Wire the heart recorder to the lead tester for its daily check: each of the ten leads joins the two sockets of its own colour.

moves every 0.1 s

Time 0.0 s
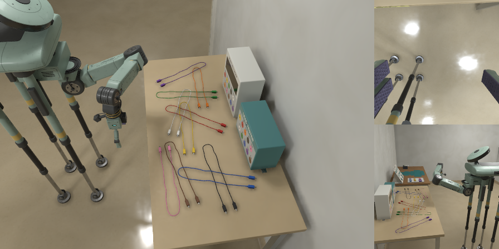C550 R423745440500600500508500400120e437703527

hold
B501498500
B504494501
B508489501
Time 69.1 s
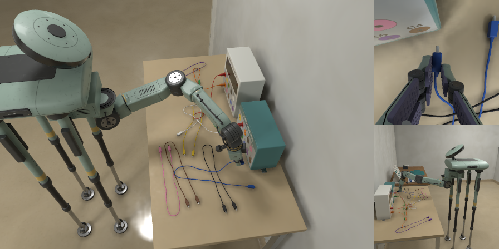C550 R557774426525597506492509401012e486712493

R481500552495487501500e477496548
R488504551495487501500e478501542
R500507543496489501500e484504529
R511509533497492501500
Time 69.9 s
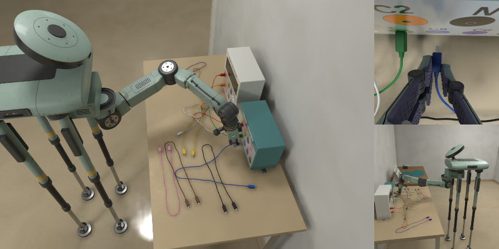C550 R557777452523597503514500401012e478715512

hold
hold
R505499500
R510500501
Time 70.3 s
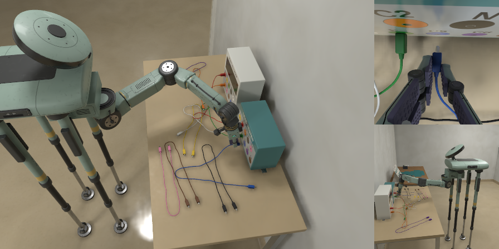C550 R558777452524597503514500401012e478715512

R511500501
R509500501
R508499501
R508500501
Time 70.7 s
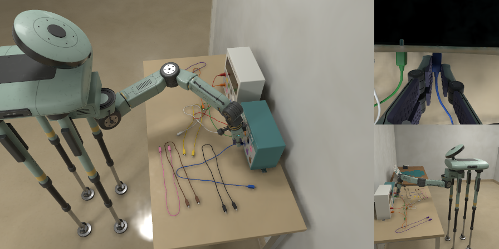C550 R562777452523597503515500401012e480716509

R511500501
R514500502
R513500502
R511500501
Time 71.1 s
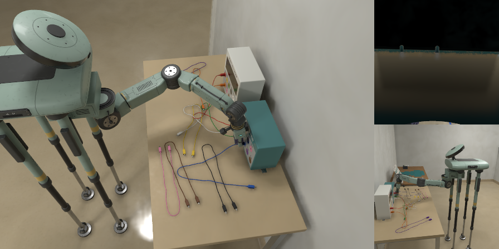C550 R564777452521598503515500401012e481718507

hold
hold
R504500501e497495503
R499500500
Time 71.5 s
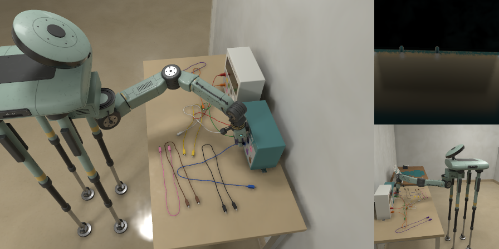C550 R564777452521598503515500401012e481717507

R498500500
hold
hold
R499499500500500500510
